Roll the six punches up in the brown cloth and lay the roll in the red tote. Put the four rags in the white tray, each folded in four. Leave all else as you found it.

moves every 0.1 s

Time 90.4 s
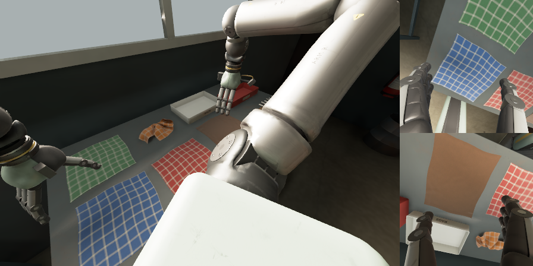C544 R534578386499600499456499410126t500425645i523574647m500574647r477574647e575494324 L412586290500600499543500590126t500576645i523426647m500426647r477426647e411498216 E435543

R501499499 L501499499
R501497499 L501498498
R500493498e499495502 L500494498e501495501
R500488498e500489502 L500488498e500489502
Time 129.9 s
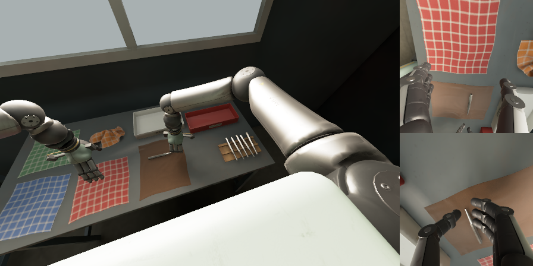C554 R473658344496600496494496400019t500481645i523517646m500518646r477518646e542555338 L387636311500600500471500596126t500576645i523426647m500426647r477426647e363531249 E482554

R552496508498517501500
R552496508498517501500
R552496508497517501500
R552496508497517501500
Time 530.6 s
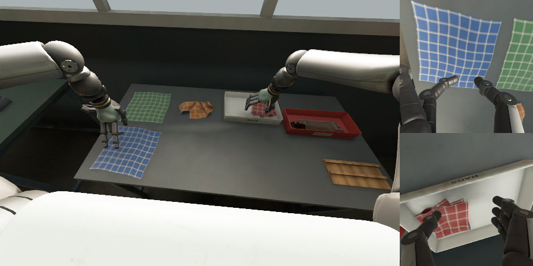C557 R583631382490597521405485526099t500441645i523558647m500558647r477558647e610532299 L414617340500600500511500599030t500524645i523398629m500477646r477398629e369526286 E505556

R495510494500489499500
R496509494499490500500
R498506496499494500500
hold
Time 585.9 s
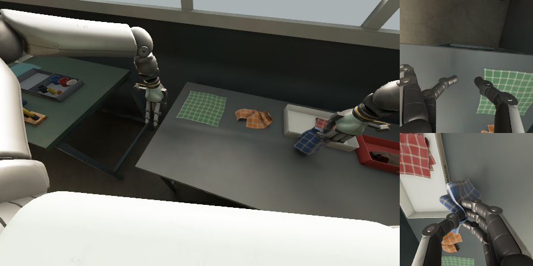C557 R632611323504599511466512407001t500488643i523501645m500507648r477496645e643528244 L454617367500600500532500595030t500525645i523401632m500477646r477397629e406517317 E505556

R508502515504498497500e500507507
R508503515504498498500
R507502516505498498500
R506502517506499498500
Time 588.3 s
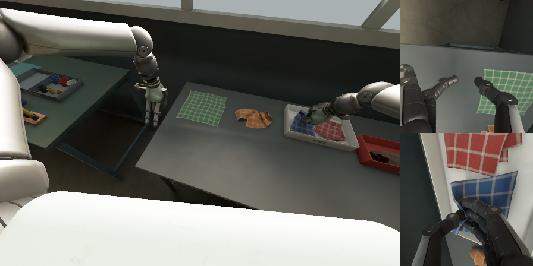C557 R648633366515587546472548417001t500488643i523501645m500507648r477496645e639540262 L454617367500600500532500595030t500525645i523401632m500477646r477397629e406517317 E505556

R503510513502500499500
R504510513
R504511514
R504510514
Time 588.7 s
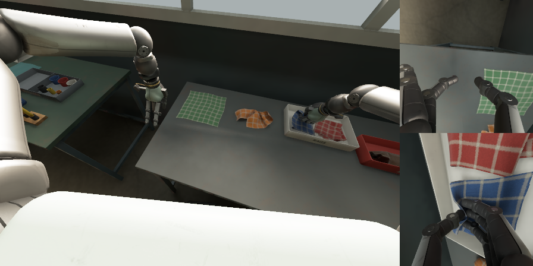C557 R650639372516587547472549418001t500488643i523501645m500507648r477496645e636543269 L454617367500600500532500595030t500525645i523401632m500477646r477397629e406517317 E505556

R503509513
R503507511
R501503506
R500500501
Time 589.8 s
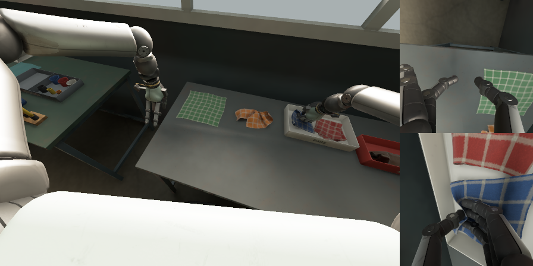C557 R651642377516587547472550418001t500488643i523501645m500507648r477496645e633545274 L454617367500600500532500595030t500525645i523401632m500477646r477397629e406517317 E505556

hold
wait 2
R499498500t500505498i500500499m500494497r500501500
Rt500500499i500507501m500500498r500509501
R500498501t500494501i500515502m500509499r500518502
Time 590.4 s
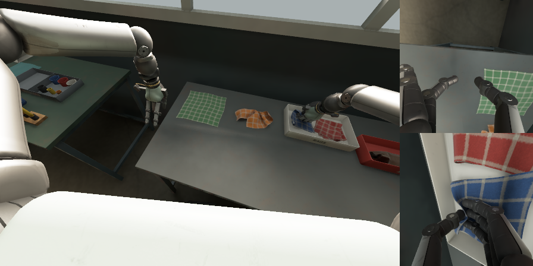C557 R651641377516587547472550418002t500488643i523504645m500508647r477500645e633545275 L454617367500600500532500595030t500525645i523401632m500477646r477397629e406517317 E505556

R500499501t500491501i500517502m500511499r500518501
Rt500491502m500512500r500516501
R500498500t500494501m500508500
R500498500m500506500
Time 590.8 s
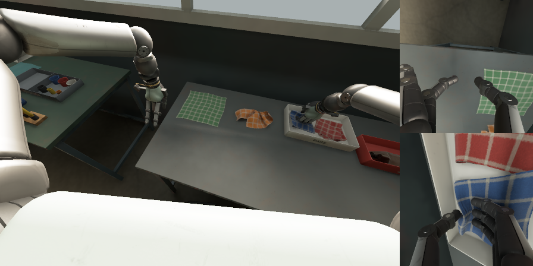C557 R651641378516587547472550418021t500480645i523518647m500519646r477517646e633545275 L454617367500600500532500595030t500525645i523401632m500477646r477397629e406517317 E505556

R499498500t500499500
hold
Rm500502501
hold
Rm500501501
R500498499501500500500
R500497502502500499500m500500501
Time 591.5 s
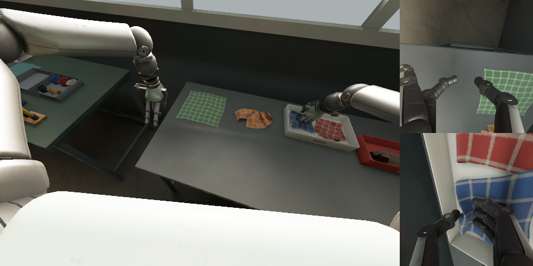C557 R651641378516586548472550418023t500479645i523519647m500521647r477519647e633545275 L454617367500600500532500595030t500525645i523401632m500477646r477397629e406517317 E505556

R501496504503500499500
R501495505504500499500
R501494504504500499500m500499499
R500493504504500499500
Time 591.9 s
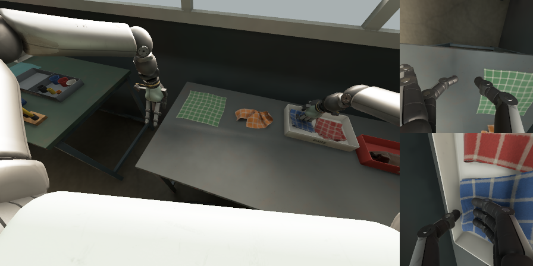C557 R652639380517584552473555421023t500479645i523519647m500520647r477519647e633546274 L454617367500600500532500595030t500525645i523401632m500477646r477397629e406517317 E505556

R500492504504500498500m500499499
R500492503503500498500
R501493503503500499500
R501493503503500499500
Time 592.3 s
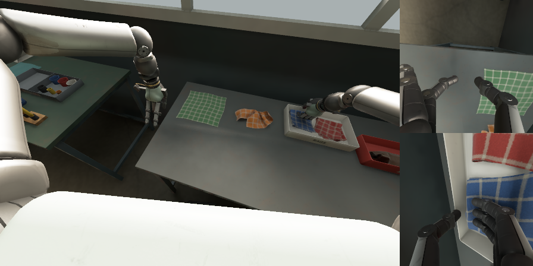C557 R653637382519581556474559423021t500481644i523519647m500519646r477519647e634545273 L454617367500600500532500595030t500525645i523401632m500477646r477397629e406517317 E505556

R501492504503500499500
R500493504503500499500
R501493503
R500491502501500500500
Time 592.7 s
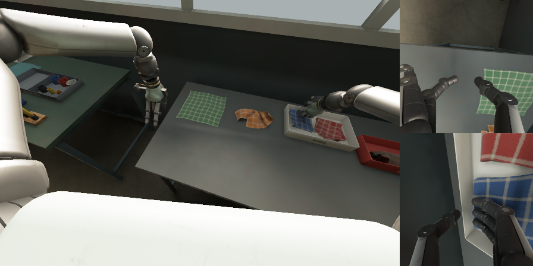C557 R654634384520579558475562425022t500480645i523519647m500519646r477519647e634545273 L454617367500600500532500595030t500525645i523401632m500477646r477397629e406517317 E505556

R499488500
R498485496499500500500
R497481493498500500500
R496478492497500501500
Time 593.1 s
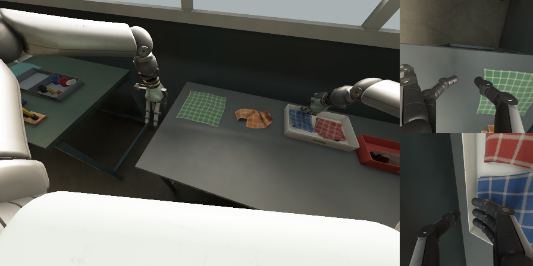C557 R653628383519580557475560424022t500480645i523519647m500519646r477519647e635542271 L454617367500600500532500595030t500525645i523401632m500477646r477397629e406517317 E505556

R494480489495500502500
R489483484493500503500
R485485478490500503500
R482488475489500503500e498485501
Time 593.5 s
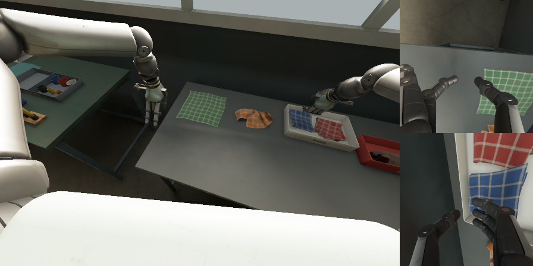C557 R648621375516587548472550418022t500480645i523519647m500519646r477519647e636538269 L454617367500600500532500595030t500525645i523401632m500477646r477397629e406517317 E505556

R482489474488500503500
R482488474488500504500
R482489475488500504500
R482489474488500504500
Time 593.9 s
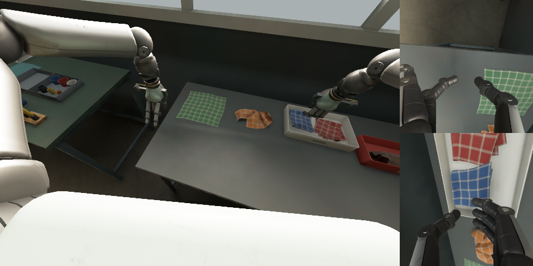C557 R641617364511594532470534411022t500480645i523519647m500519646r477519647e636533268 L454617367500600500532500595030t500525645i523401632m500477646r477397629e406517317 E505556

R482489475488500504500
R485490479490500503500
R488493485493500502500
R493496491496500501500
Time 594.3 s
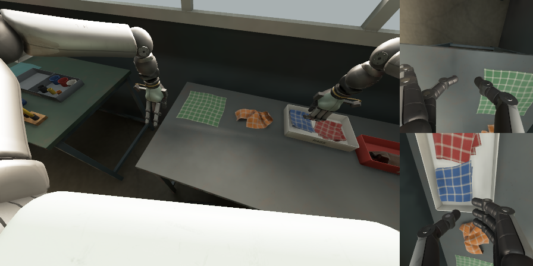C557 R635614356507598521469522408022t500480645i523519647m500519646r477519647e635530269 L454617367500600500532500595030t500525645i523401632m500477646r477397629e406517317 E505556

hold
hold
hold
R490500501t500498500i500502500m500502500r500502500 L500500500
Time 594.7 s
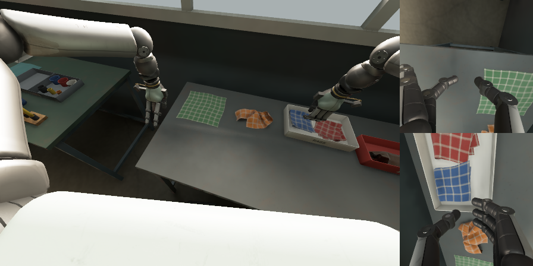C557 R635614356507598520469521407022t500479645i523519647m500519646r477519647e635530269 L454617367500600500532500595030t500525645i523401632m500477646r477397629e406517317 E505556

R479501502499500501500t500496500i500504500m500504500r500504500 L502500502
R468501504498499501500 L504501504
R461501506498500500500m500502500 L504502505
R457502506498500500500 L505502505
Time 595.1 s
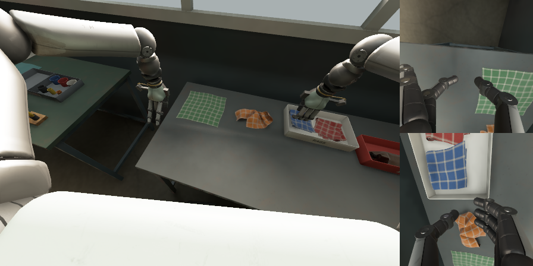C557 R620615359506598517469518407029t500476645i523523647m500523646r477522647e632530274 L456618369500600500532500595030t500525645i523401632m500477646r477397629e408518318 E505556

R457502506498500501500e483496523 L505501505
R456502506498500501500e481495524 L505500505
R457501505498500501500 L506501505
R456502505497500501500 L506501505
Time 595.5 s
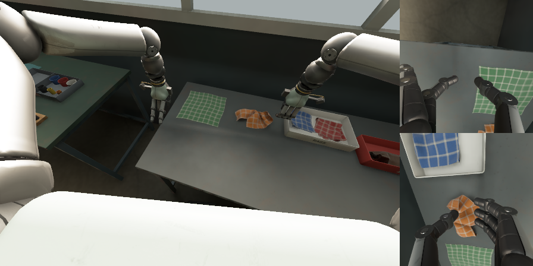C557 R602616362505599514468515406029t500476645i523523647m500523646r477523647e625528283 L459619371500600500532500595030t500525645i523401632m500477646r477397629e412519320 E505556

R457503506497500501500e475493525 L505502505
R456502507498500501500e473491524 L505501506
R457501506498500501500e473495523 L505501505
R456502505498500501500 L506501505
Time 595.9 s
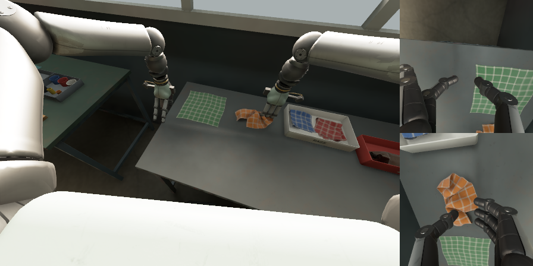C557 R584618365504599510468511406029t500476645i523523647m500523646r477523647e615525293 L462620374500600500532500595030t500525645i523401632m500477646r477397629e416520321 E505556

R457502505498500501500 L506501505
R457503506498500501500 L506501505
R457503506498500501500 L506501505
R457503505498500501500e465499520 L506502505
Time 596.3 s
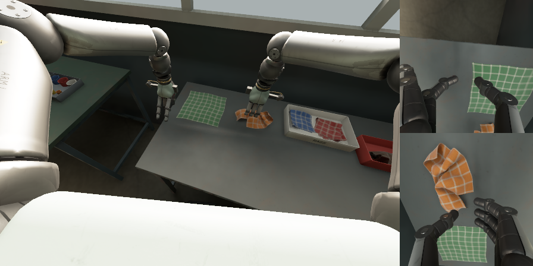C557 R565619368502600507468507406029t500476645i523523647m500523646r477523647e604527302 L465621377500600500532500595030t500525645i523401632m500477646r477397629e420521323 E505556

R456504505498499501500e461496519 L507504506
R459509504498499501500e464503517 L508509508
R460515503498500501500e466512516 L510514511
R462519502e466515515 L511518513
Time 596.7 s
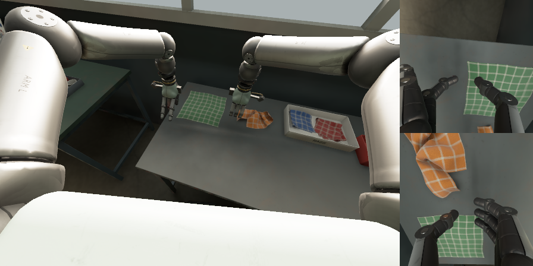C557 R548625370501600503468503405029t500476645i523523647m500523646r477523647e589527310 L469626381500600500532500595030t500525645i523401632m500477646r477397629e426524325 E505556

R462521502499500501500 L513520513
R463521501498500501500 L512520512
R465520501 L512519512
R471517500499500501500 L509517510
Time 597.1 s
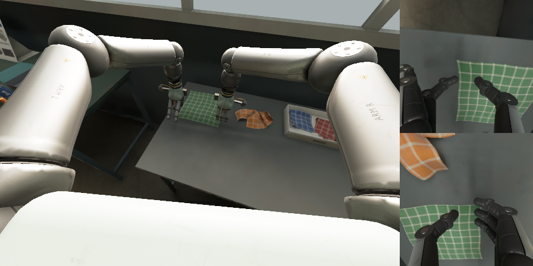C557 R533633371501600501468501405029t500476645i523523647m500523646r477523647e575534314 L473634386500600499532501595030t500525645i523401632m500477646r477397629e436531328 E505556

R479514499 L507514507
R487511499 L505510503
R494509499500500500500 L503507501e507514502
R498507499 L501508499
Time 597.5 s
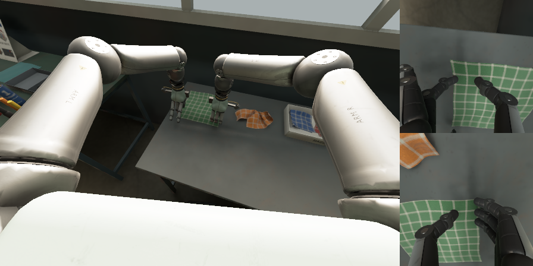C557 R527639372500600500468500405029t500476645i523523647m500523646r477523647e569538316 L476639389500600500532500595030t500525645i523401632m500477646r477397629e440536328 E505556

R499507499 L500508499
R500508499 L500507499
R501508498 L500507499
R501508498 L500507498
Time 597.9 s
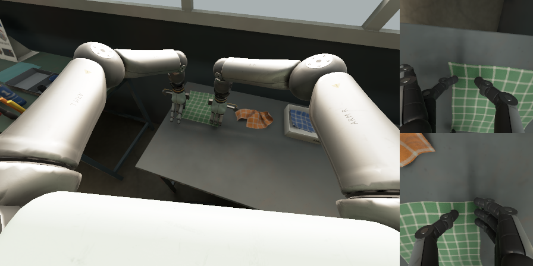C557 R527642372500600500468500405029t500476645i523523647m500523646r477523647e568541316 L476643389500600500532500595030t500525645i523401632m500477646r477397629e441539329 E505556

R501507499 L500507498
R500504499 L500504498
hold
hold
hold
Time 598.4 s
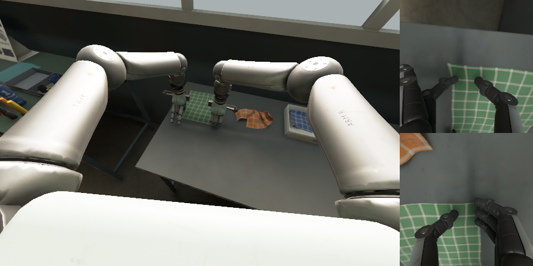C557 R527644372500600500468500405029t500476645i523523647m500523646r477523647e567542316 L476645389500600500532500595030t500525645i523401632m500477646r477397629e442541329 E505556

hold
R501499498
R502499498
hold
hold
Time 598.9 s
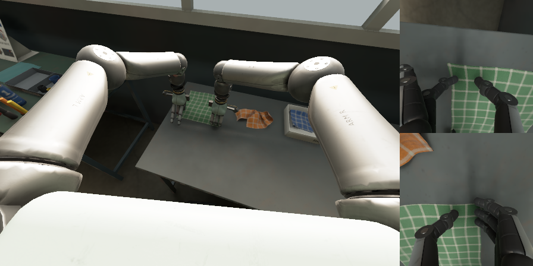C557 R527644372500600500468500405029t500476645i523523647m500523646r477523647e568542316 L476645389500600500532500595030t500525645i523401632m500477646r477397629e441541329 E505556

hold
R500500498 L500501499
R500503498 L500503499
R501504499 L500504498
R501504499 L499503498
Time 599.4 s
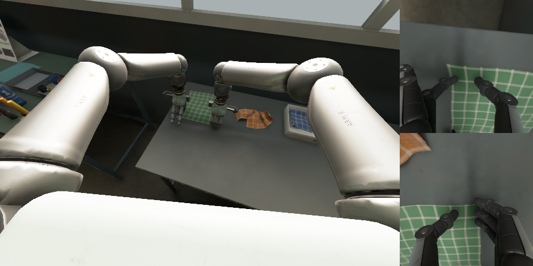C557 R527645372500600500468500405029t500476645i523523647m500523646r477523647e568543316 L476646389500600500532500595030t500525645i523401632m500477646r477397629e442542329 E505556

R500503499 L499503498
R500502498
L500501499
Rm500501501 Lm500500501
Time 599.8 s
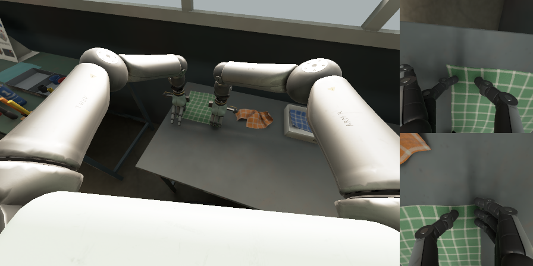C557 R527645372500600500468500405029t500476645i523523647m500522646r477522646e568543316 L475647389500600500532500595030t500525645i523401632m500477646r477397629e442543329 E505556

Rt500499501r500501501 L500501499
Rr500502501
Lm500500501
R500502497m500502501 L500501496
R499501493 L498502493
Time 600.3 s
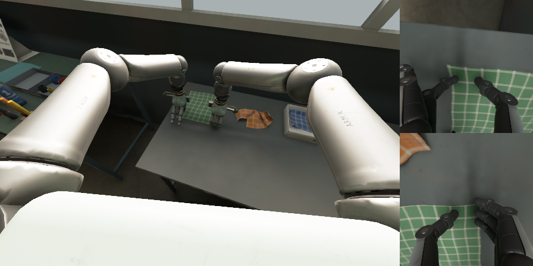C557 R527645372500600500468500405029t500475645i523523647m500522646r477522646e568543317 L475647389500600500532500595029t500525645i523401632m500478646r477397629e442542329 E505556

R497501487 L497501488
R495501482 L495501482m500496502
R494501478m500502501 L493501478
R492501475r500502501 L492501475m500494502
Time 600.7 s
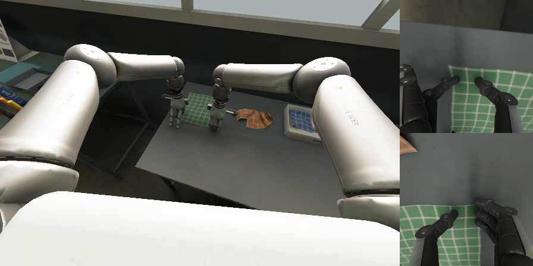C557 R525645365500600500468500405029t500475645i523523647m500522647r477522647e572542316 L473647383500600500532500595027t500525645i523401632m500480646r477397629e434540328 E505556

R492501474 L492501474
R492501473m500503501 L492501473m500494502
R492501473 L492501473m500493502
R492501473t500500499r500502500 L492501473
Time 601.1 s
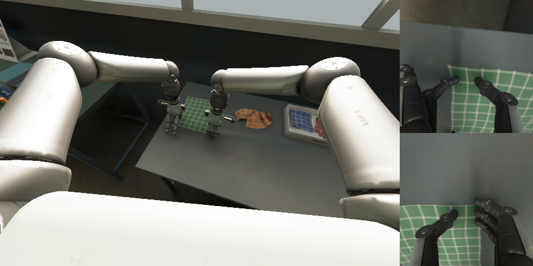C557 R521645355500600500468500405030t500475645i523523647m500522647r477523647e576542315 L470647372500600500532500595028t500525645i523401632m500479646r477397629e423538327 E505556

R493501473 L492501473m500493502
R492501473m500503500 L493501473
R492501474r500502500 L493501474m500494502
R494501477 L493501477
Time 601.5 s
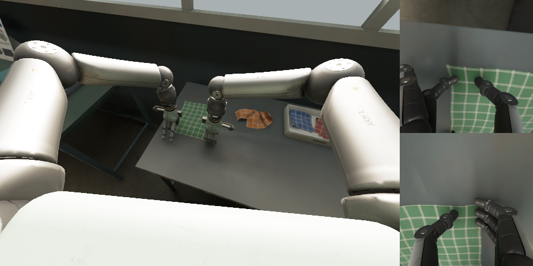C557 R518645345500600500468500405030t500475644i523523647m500523646r477523647e578543315 L467646362500600500532500595030t500525645i523401632m500477647r477397629e414537324 E505556

R495501482 L494501482
R496501486 L496502486
R498501490 L498502490
Rr500501501
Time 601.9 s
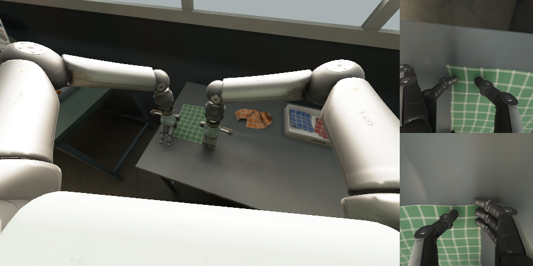C557 R516645339500600500468500405030t500475644i523523647m500524646r477524646e579543315 L465646356500600500532500595031t500525645i523401632m500477647r477397629e410537323 E505556

hold
hold
R502492498m500501501r500501501 L500493499
R504484499 L500484500m500495501
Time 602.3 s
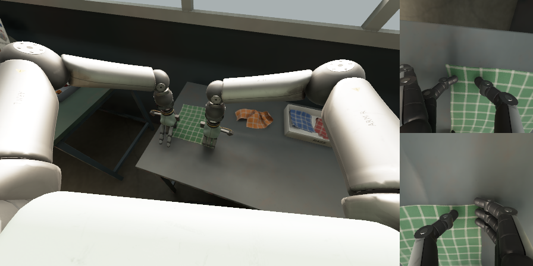C557 R516644338500600500468500405031t500475644i523523647m500524647r477524647e579543314 L464645356500600500532501595033t500525645i523401632m500474648r477397629e410536323 E505556

R505479504m500499501r500499500e501481499 L502477505m500499500
R507480509m500498500e498477499 L505478510m500503499
R508484516e498482499 L507483516m500504499
R509489522m500499499r500499499e499490499 L508489521m500504499
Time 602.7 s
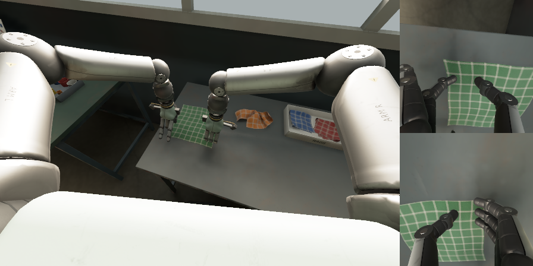C557 R519637343500600500468500405030t500475644i523523647m500524647r477524647e580535314 L466638361500600500532500595033t500525645i523401632m500475647r477397629e412532323 E505556

R510492524 L509492524
R509492523 L508492524
R509492522 L508491523
R509492522 L508492522
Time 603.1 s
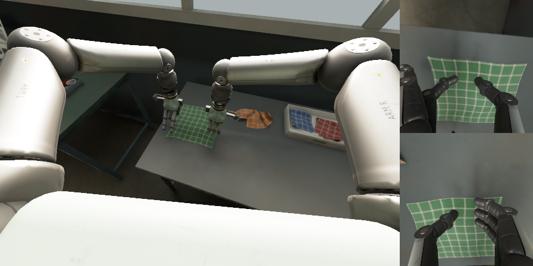C557 R523633353500600500468500405030t500475644i523523647m500523647r477523646e578532313 L470634371500600500532500595031t500525645i523401632m500477647r477397629e420531325 E505556

R508493519 L507493519
R507495515 L505495515
R504497508 L503497508
hold
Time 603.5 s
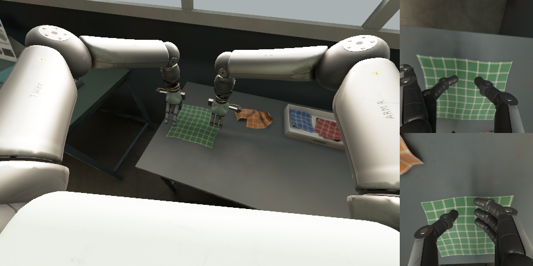C557 R525631360500600500468500405030t500475644i523523647m500523647r477523646e577532314 L472632378500600500532500595031t500525645i523401632m500477647r477397629e426531326 E505556

hold
hold
R499505500 L499505499
R499512500500499500500 L498512499
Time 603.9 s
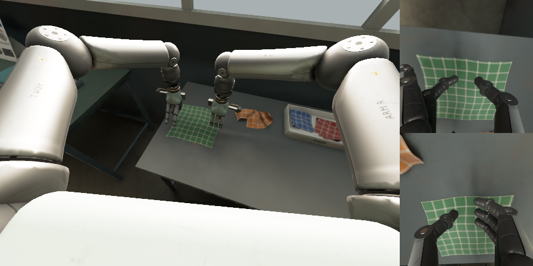C557 R525631360500600500468500405030t500475644i523523647m500523647r477523646e577532314 L472632378500600500532500595031t500525645i523401632m500477647r477397629e426532327 E505556

R499516500 L498516499500499500500
R498516500 L498516498
R498516500 L497516498
R499515500500499500500 L497516498501499500500
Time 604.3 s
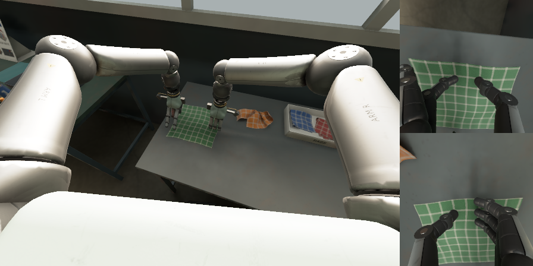C557 R524639361500600500469500405030t500475644i523523647m500523647r477523646e575537315 L471640378500600500531500595031t500525645i523401632m500477647r477397629e426536327 E505556

R499514499 L498514499
R500511499 L500512498
R500506499 L501507499500500500500
R501502498
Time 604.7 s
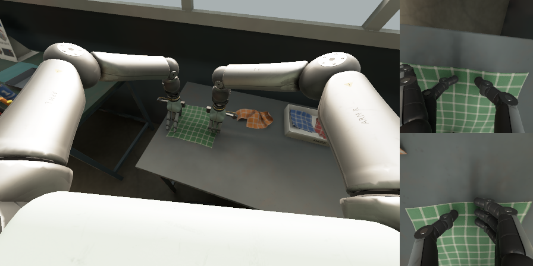C557 R524644361500600499470500405030t500475644i523523647m500523647r477523646e573540315 L470645377500600500530500595031t500525645i523401632m500477647r477397629e426539327 E505556

hold
hold
R500499499
R500502499 L500501499
